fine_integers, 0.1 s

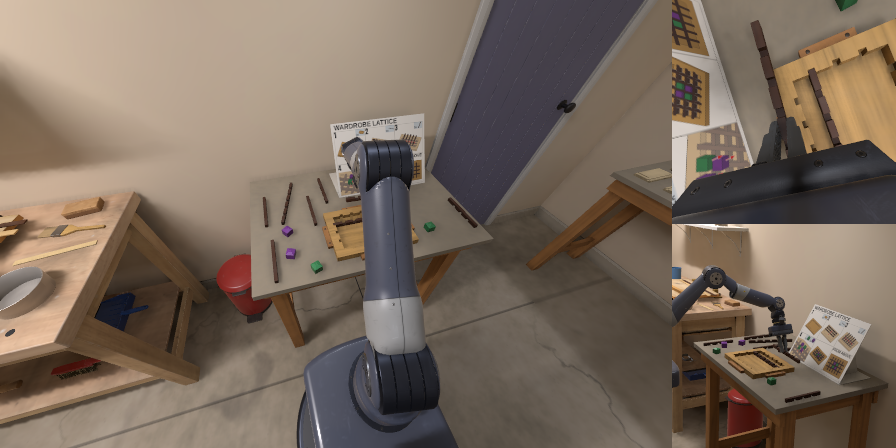R 638 -207 77, 0 -40 -92, -100 9 -4, 11. Base. Camera 18 130 653, 65 -20 -73, -29 -96 0
63797,-20731,7683,19033,-21026,4362,1114,0,0,0

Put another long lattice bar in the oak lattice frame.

59452,-17768,8004,19348,-20974,4840,16,5,9,-3
